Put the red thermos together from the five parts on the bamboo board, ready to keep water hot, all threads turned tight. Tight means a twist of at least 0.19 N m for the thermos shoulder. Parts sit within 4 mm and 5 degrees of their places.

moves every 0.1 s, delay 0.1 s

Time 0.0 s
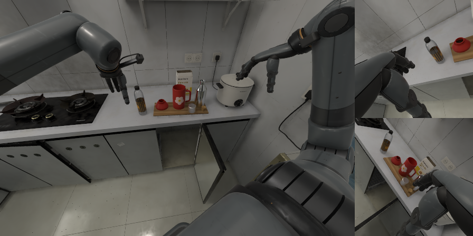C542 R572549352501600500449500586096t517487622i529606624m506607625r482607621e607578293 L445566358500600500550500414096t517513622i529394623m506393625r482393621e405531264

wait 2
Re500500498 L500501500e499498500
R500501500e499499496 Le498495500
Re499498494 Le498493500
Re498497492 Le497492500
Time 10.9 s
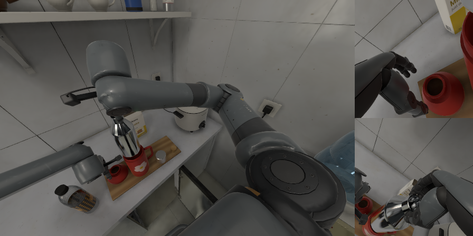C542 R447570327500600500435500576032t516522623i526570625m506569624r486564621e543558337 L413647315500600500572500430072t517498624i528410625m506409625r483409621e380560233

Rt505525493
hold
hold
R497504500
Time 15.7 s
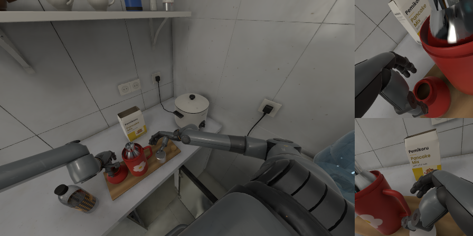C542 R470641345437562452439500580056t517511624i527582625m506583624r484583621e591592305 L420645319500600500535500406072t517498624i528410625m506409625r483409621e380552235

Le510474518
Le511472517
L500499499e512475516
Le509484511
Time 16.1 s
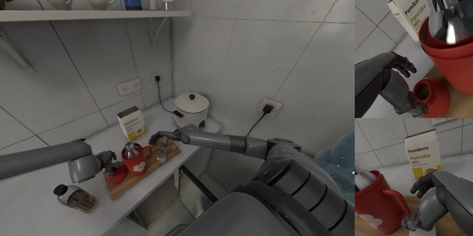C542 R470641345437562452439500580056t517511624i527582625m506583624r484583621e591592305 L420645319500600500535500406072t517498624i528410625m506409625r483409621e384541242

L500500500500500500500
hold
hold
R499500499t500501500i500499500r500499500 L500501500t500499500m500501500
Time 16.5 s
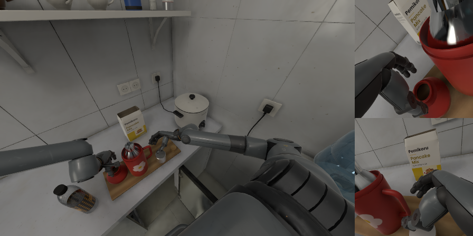C542 R470641345437562452439500580056t517511624i527582625m506583624r484583621e591592305 L420645319500600500535500406072t517498624i528410625m506409625r483409621e386537244

R495500497t500506500i499494500m500494500r501494500 L501510499t500493500i499506500m500506500r501506500
R491499494t500512500i499488500m500488500r501488500 L501519498t500488500i499512500m500512500r501512500
R489499493t500512500i499488500m500488500r501488500 L500520498t500488500i499512500m500512500r501512500
R488500492t500511500i499488500m500488500r501488500 L499513499t500489500i499511500m500512500r501512500
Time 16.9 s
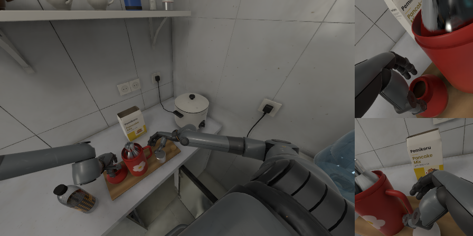C542 R467640343438562452439500580040t517518624i526574625m506575625r485575621e589594305 L420650318500600500535500406056t517490624i527418625m506417625r484417621e386540245

R488500492t500509500i499490500m500489500r501494500 L500506499t500498500i500501500m500501500r500506500
R491499492t500508500i499495500m500495500r501494500 Lt501490499i500504499m500501499
R495499495t500503500i500496500m500496500r500495500 Lt502480497i499509499m500503499
Rt500503500 Lt502475495i499513498m500506499
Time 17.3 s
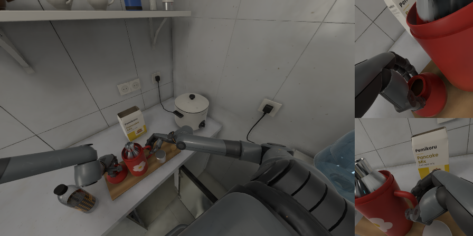C542 R463640340437562452439500580018t517529624i525564625m506564625r486565621e587597304 L420652318500600500535500406046t517484624i526422625m506422624r485425621e386542246

Rt500505498i500495499m500497499 Lt502477495i499514498m500506499
Rt500502500i500499500m500499500 L500500500t502476495i499518497m500511498r500504500
Ri500501500 L499492499500498500500
L498485499500496500500
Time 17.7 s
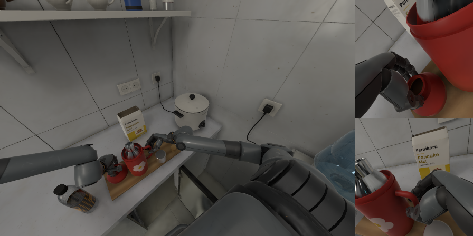C542 R463640340437562452439500580012t517532623i525561625m506562624r486562621e587598303 L420652318500600500535500406044t516482623i526422625m506422624r485427621e386542246

Ri500501500 L499487499t503475494m500510498
L500494499
hold
hold
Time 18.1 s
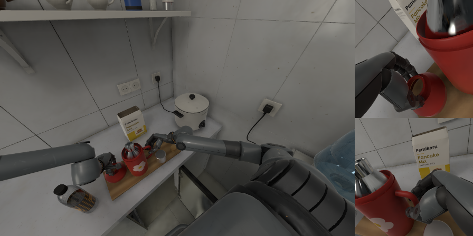C542 R463640340437562452439500580014t517532624i525562625m506562625r486562621e587598303 L420648318500600500538500408044t516483623i526423625m506422625r485429621e386540245

L495480497500491500500
L491459494500482500500t504476495i499516497m500509498
R500499499 L489447492500477500500e500470485
L489446491500476500500
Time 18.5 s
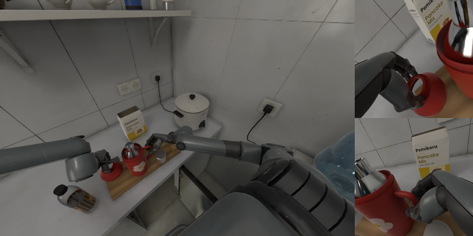C542 R463640340437562452439500580014t517532624i525562625m506562625r486562621e587598303 L417637316500600500553500415044t516483623i526423625m506422625r485429621e385535241

L488446492500475500500t504477495i499515497
L488447492499475499500
L489447492499474499500t503478495
L490446492499472500500
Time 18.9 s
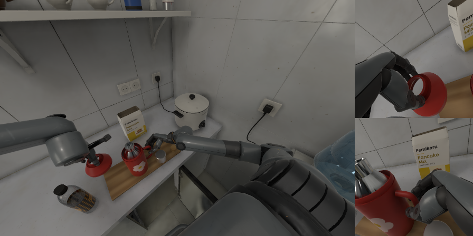C542 R463640340437562452439500580014t517532624i525562625m506562625r486562621e587598303 L412614313500600500580500440044t517483624i526423625m506422625r485429621e385524234

L495448494499466500500e512479505
L503452498500459500500
L512464502499455500500
L519477506499453500500
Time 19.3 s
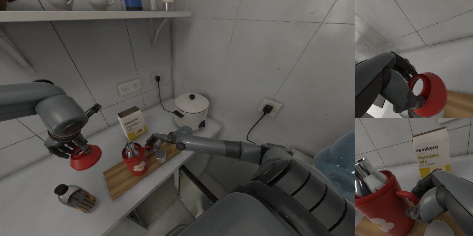C542 R463640340437562452439500580014t517532624i525562625m506562625r486562621e587598304 L411594311500600501599500490044t517483623i526423625m506423625r485429621e390516236

L525489508499453500500e529501544
L529496510499453500500e537495543
L529499510499453500500e541492538
L526500511500453500500e533501531
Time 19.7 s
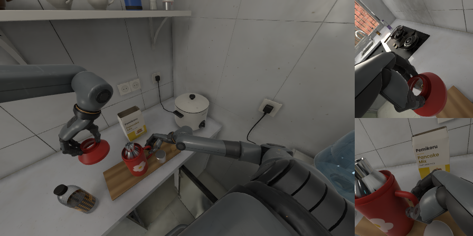C542 R463641340437562452439500580014t517532624i525562625m506562625r486562621e587598303 L422590314500600500583500556044t517483623i526423625m506423625r485429621e402515253

L524502510500453500500e520514525
L522505510500453500500e511522521
L519505510500453499500e505522515
L518505510500453499500
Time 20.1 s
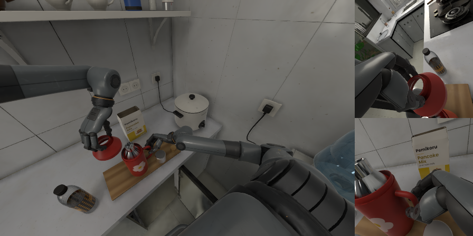C542 R463640340437562452439500580014t517532624i525562625m506562625r486562621e587598303 L432591318499600500527501596044t517483623i526423625m506423625r485429621e412519264

L519505510500453500500
L519506510501453500500
L518507510501453499500
L516509510501453499500
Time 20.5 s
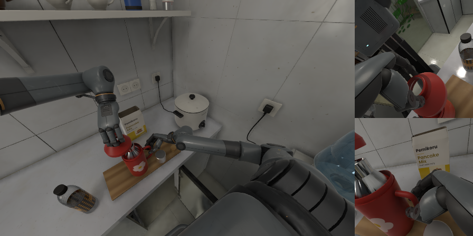C542 R463640340437562452439500580014t517532624i525562625m506562625r486562621e587598303 L440593323499600500459500591044t517483623i526423625m506423625r485429621e411527267

L516516509500453499500
L515522509500456499500
L510527506501472499500
L504529502501489499500
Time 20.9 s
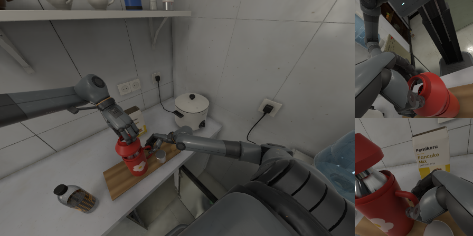C542 R463640340437562452439500580014t517532624i525562625m506562625r486562621e587598303 L447600327499600499412500548044t517483623i526423625m506423625r485429621e404531263

L501520500
L500507500501500500500
L499500499
hold
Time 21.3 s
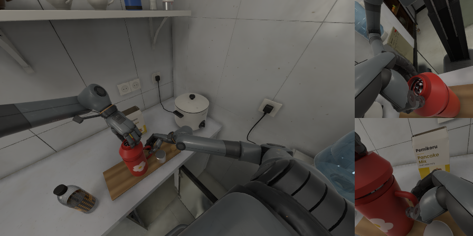C542 R463640340437562452439500580014t517532624i525562625m506562625r486562621e587598303 L448607327500600500410500544044t517483623i526423625m506423625r485429621e402534263

L500500499
L500501500
L499503500
L498504499
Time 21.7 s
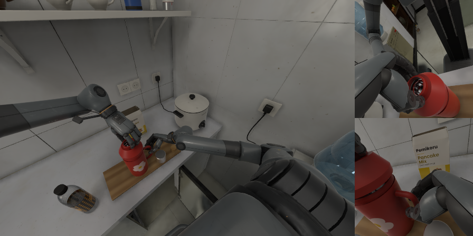C542 R463640340437562452439500580014t517532624i525562625m506562625r486562621e587598303 L447607327500600500410500544044t517483623i526423625m506423625r485429621e402534263

L498503498
L499503498
L500504499
L500505500
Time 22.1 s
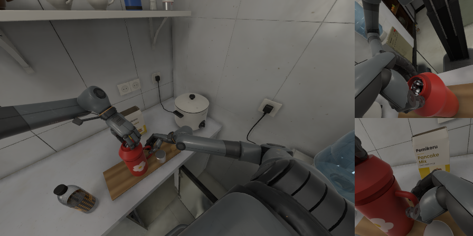C542 R463640340437562452439500580014t517532624i525562625m506562625r486562621e587598303 L447609327500600500410500544044t517483623i526423625m506423625r485429621e401535263

L500505500
L500505500t503476495
L499505500
L499499499
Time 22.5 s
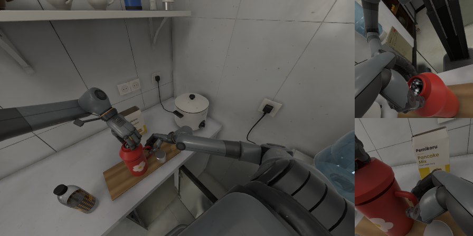C542 R463640340437562452439500580014t517532624i525562625m506562625r486562621e587598303 L447610327500600500410500544044t517483623i526423624m506423624r485429621e401536263

hold
L500500500
hold
hold
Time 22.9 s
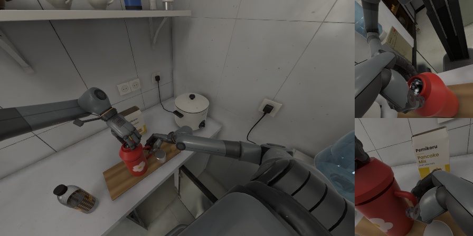C542 R463640340437562452439500580014t517532624i525562625m506562625r486562621e587598303 L447610327500600500410500545044t517483623i526423624m506423624r485429621e401536262

hold
L500501500500504500500
L500502500500512500500t503477495i499514498m500508498
L500503500500524501500
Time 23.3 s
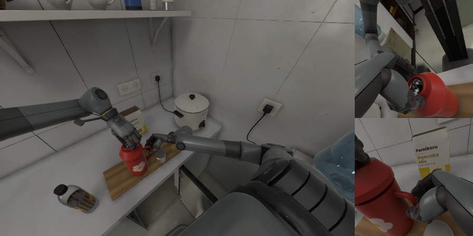C542 R463640340437562452439500580014t517532624i525562625m506562625r486562621e587598303 L447610327500600500413500548044t517483623i526423624m506423624r485429621e402536263

L501504500500540501500t502478496
L501503500501550501500
L501503500501553501500
L500503500500553501500
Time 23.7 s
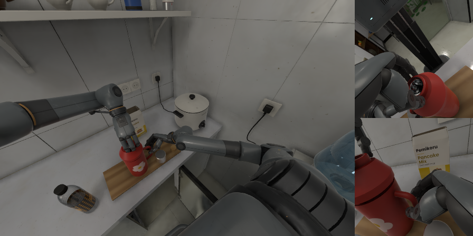C542 R463640340437562452439500580014t517532624i525562625m506562625r486562621e587598303 L447610327500600500454500589044t517484624i526423625m506423624r485429621e412539271

L500503500500553501500
L501502500501554501500t502478496i499512498m500507499
L501502500501554500500
L501502500501553500500i499513498
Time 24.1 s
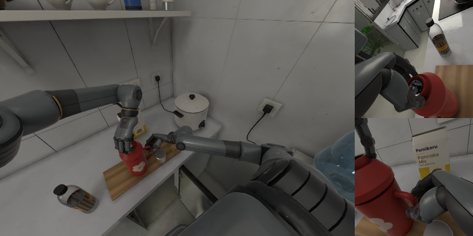C542 R463640340437562452439500580014t517532624i525562625m506562625r486562621e587598303 L447610327500600500530500595044t517484624i526423625m506423624r485429621e424536276

L500503500501554500500
L500502500500554500500
L501502500500554500500
L500502500501553500500
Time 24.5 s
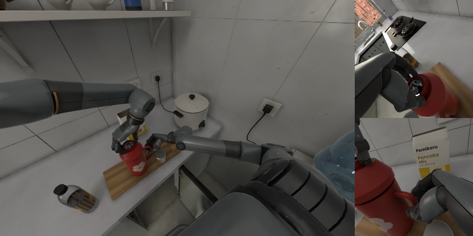C542 R463640340437562452439500580014t517532624i525562625m506562625r486562621e587598303 L447611327500600500589500546044t517484624i526423625m506423625r485429621e426526274

L500502500501553500500
L500502500500553500500
L500502500500554500500
L500502501500553500500
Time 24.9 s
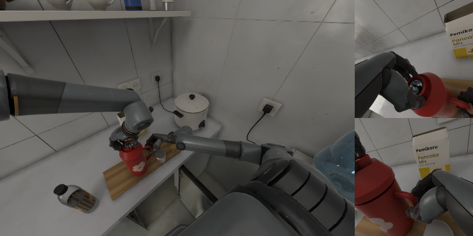C542 R463640340437562452439500580014t517532624i525562625m506562625r486562621e587598304 L447611327499600500596501471044t517484624i526423625m506423625r485429621e420516267

L499503500500553500500
L499503500500553500500
L500502500500554500500
L499503500499553500500
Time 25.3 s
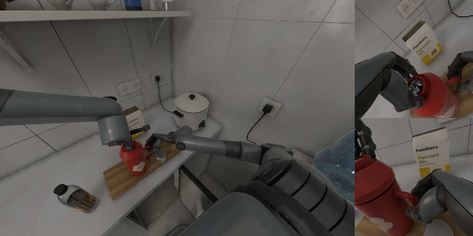C542 R463640340437562452439500580014t517532624i525562625m506562625r486562621e587598304 L447611327499600500547500412044t516484624i526423625m506423625r485429621e407512256

L499503500499553499500
L499503500500541499500
L499503501501521499500
hold
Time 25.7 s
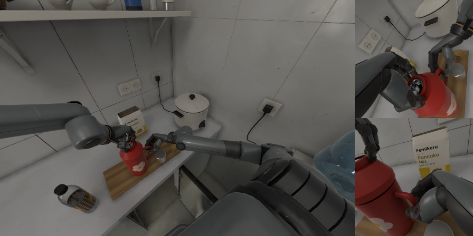C542 R463640340437562452439500580014t517532624i525562625m506562625r486562621e587598304 L447611327500600500484500401044t516484624i526423625m506423625r485429621e395516245

hold
L499502501500500500500
hold
hold
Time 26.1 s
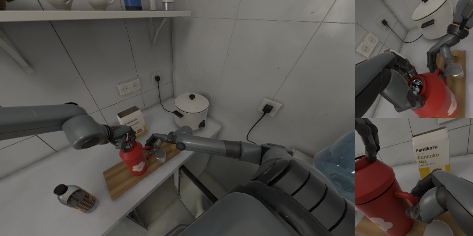C542 R463640340437562452439500580014t517532624i525562625m506562625r486562621e587598304 L447611327500600500482500402044t516484624i526423625m506423625r485429621e394517244

L500501500t501489498i500506499m500504499
L500500500499498500500t499500500i500501500m500501500
L500499500500496500500t500501500i500499500m500499500r500499500
L500498500500493500500t500501500i500499500m500498500r500498500
L500498499499480500500t501501500i500498500m500498500r500497500e509493507
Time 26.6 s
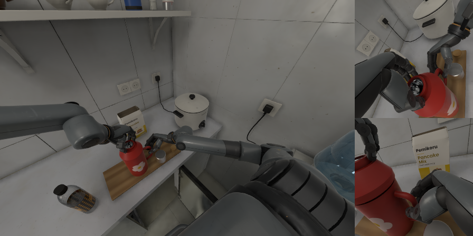C542 R463640340437562452439500580014t517532624i525562625m506562625r486562621e587598303 L447611327500600500484500401047t516486624i526422625m506422625r485429621e394516244

L500498499500466500500t501502500i500497500m500497500r500496500
L501498500500456500500t501505500i501494500m500495500r499490500
L501498501500449500500r499490500
L501499501500444500500t500503500i500498500m500498500
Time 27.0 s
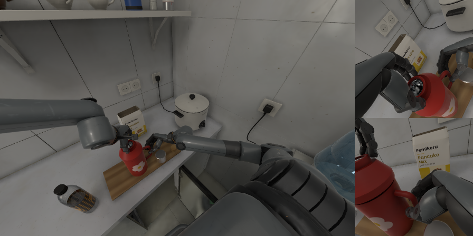C542 R463640340437562452439500580014t517532624i525562625m506562625r486562621e587598303 L447610327500600499528499404053t517488624i527418625m506418625r485423621e400513250

L501500500500441501500t500501500e537504535
L501500500500440501500
L501500500500440500500
L501501499499441500500t500499500
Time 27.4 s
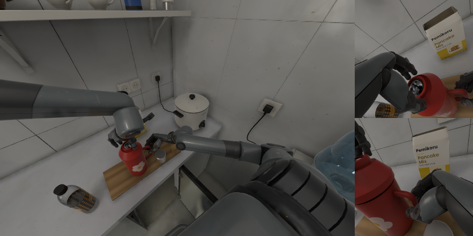C542 R463640340437562452439500580014t517532624i525562625m506562625r486562621e587598303 L447610327500600501591500458058t517491624i527416625m506416625r484416621e415515263

L501501499499441500500e522524522
L500500500500441499500
L500500500500442499500
L500501499499442500500
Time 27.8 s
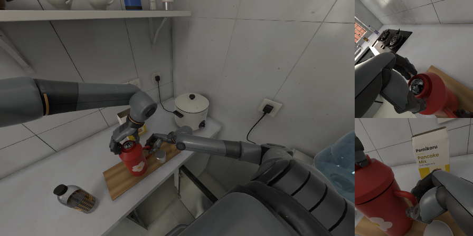C542 R463640340437562452439500580014t517532624i525562625m506562625r486562621e587598303 L447610327500600500590500544058t517490624i527416625m506416625r484416621e423525273

L499501500500441500500
L499500500500441500500
L499500500500442499500
L498501500500442499500e476513491
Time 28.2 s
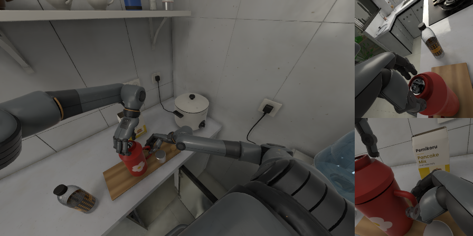C542 R463640340437562452439500580014t517532624i525562625m506562625r486562621e587598303 L447610327500600500524500597057t517490624i527416625m506416625r484416621e422538276

L498501500500441500500
L499502499500441500500
L499502499501441500500
L499501500501448500500
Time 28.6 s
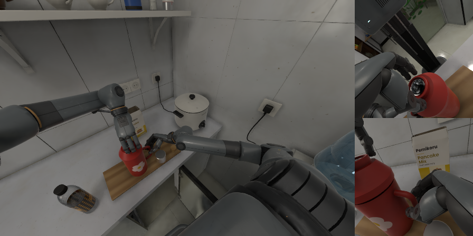C542 R463640340437562452439500580014t517532624i525562625m506562625r486562621e587598303 L447611327500600499442500581057t517490624i527416625m506416625r484416621e410542270

L499500500501470499500
L500500500501490499500
hold
hold
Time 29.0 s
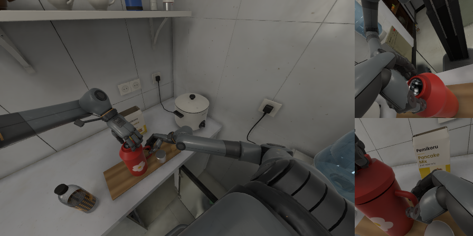C542 R463640340437562452439500580014t517532624i525562625m506562625r486562621e587598304 L447611327500600500410500544057t517490624i527416625m506416625r484416621e400542263

hold
hold
L499500498
hold
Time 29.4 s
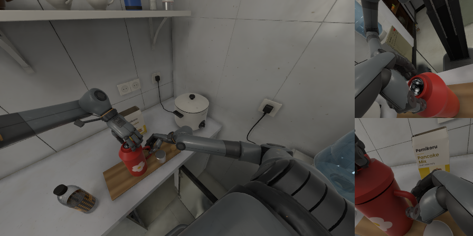C542 R463640340437562452439500580014t517532624i525562625m506562625r486562621e587598303 L447611327500600500410500544057t517490624i527416625m506416625r484416621e399542262

hold
Lt500499500i500501500m500501500r500501500
L499500500500501500500t500493500i499507500m500505500r501507500
L498500500500502500500t500495500i499510500r501510500
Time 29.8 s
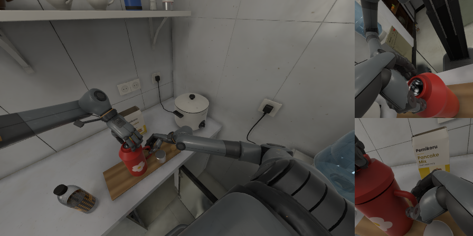C542 R463640340437562452439500580014t517532624i525562625m506562625r486562621e587598303 L447611327500600500410500544057t517490624i527416625m506416625r484416621e399542262

L499500500500505500500t500496500i500505500m500505500r500505500
L500501500500509500500t500499500i500501500m500501500r500504500
L500502500500523501500t500491499i500505499m500502499
L500503500500540501500t501483498i499509499m500505499
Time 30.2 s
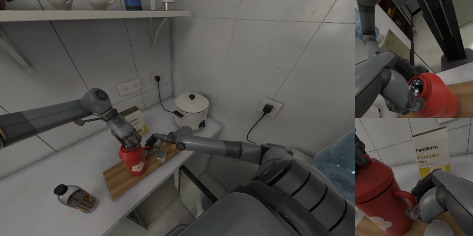C542 R463640340437562452439500580014t517532624i525562625m506562625r486562621e587598303 L446611327501600500414500551050t517487624i526422625m506419625r485424621e401542264

L501503500500551501500t501478496i499512498m500507498
L501503500500554501500
L501503500501554501500
L500502500501554501500
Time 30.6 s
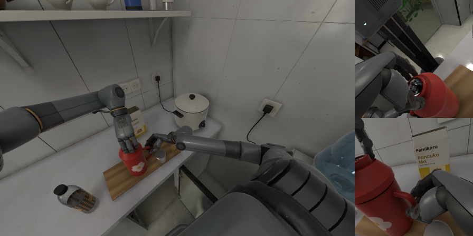C542 R463640340437562452439500580014t517531624i525562625m506562625r486562621e587598303 L446611327501600500464500593049t517485623i526422625m506418625r485426621e414543273

L500503500501554501500m500507499
L501503500501553501500
L501502500501554501500
L501502500501554500500
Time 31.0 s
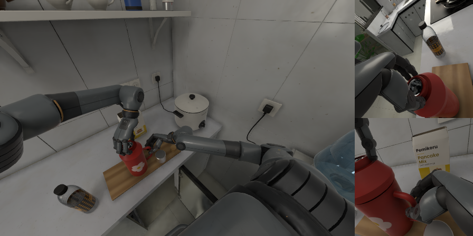C542 R463640340437562452439500580015t517531624i525562625m506562625r486562621e587598303 L446611327500600500541500591049t517485623i526421625m506418625r485426621e423537276

L500503499501554500500
L500502499501554500500
Rt500501499 L500502499500554500500
L500503499500554500500
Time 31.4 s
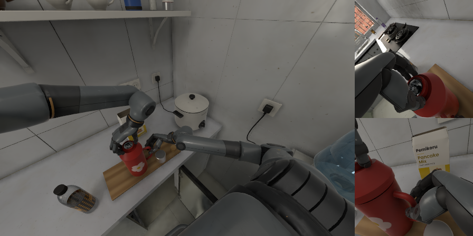C542 R463640340437562452439500580015t517531624i525562625m506562625r486562621e587598303 L446611327500600500593500536049t517485623i526421625m506418625r485426621e422527273

L500503499500554499500
L500503499500554499500
L500502499500554499500
Rt499502500 L499503499500553499500
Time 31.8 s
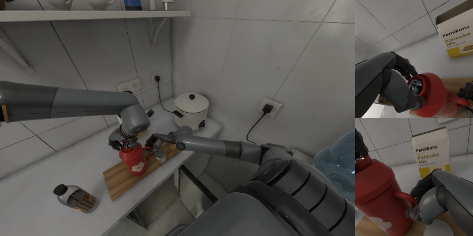C542 R463640340437562452439500580015t517531623i525562625m506562625r486562621e586598304 L446612327499600500591501459047t517484623i526423624m506418625r485426621e413518265

L499503499499553499500
L499503499499554499500
L499504498499554499500
Rt500501500 L499504498499553499500
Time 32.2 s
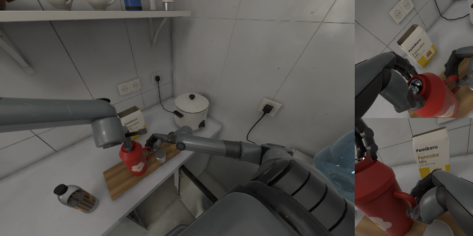C542 R463640340437562452439500580014t516532623i525562625m506562625r486562621e587598304 L446612327499600500535500406047t516484623i526423624m506418625r485426621e400516252

L499503499500538500500
L499503500500517500500
hold
Rt501501500
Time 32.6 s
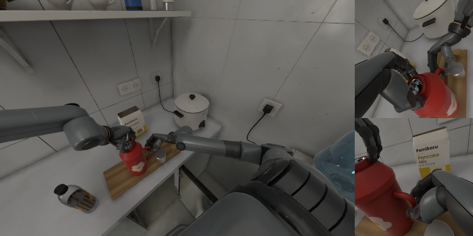C542 R463640340437562452439500580014t516532624i525562625m506562625r486562621e587598304 L447612327499600501482501402047t516483623i526423624m506417625r485426621e392520244

L499503500499500499500t502484498i499510499
L499501499t501493499i500504499m500504499
L499500499499499500500t501500500i500499500m500499500
L500499500499497500500t500501500i500499500r500499500
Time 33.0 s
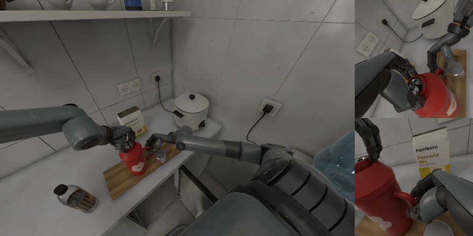C542 R463640340437562452439500580014t517532624i525562625m506562625r486562621e587598303 L446612327500600501482501402047t516484623i526423625m506417625r485426621e391521243

L500498500500495500500t500502500i500499500m500498500r500498500
Rt500499500 L501498499499484500500t500502500i500498500m500497500r500497500
L501498499499468500500t500503500i500497500m500496500r500496500
L501498500500458500500i500497500m500499500
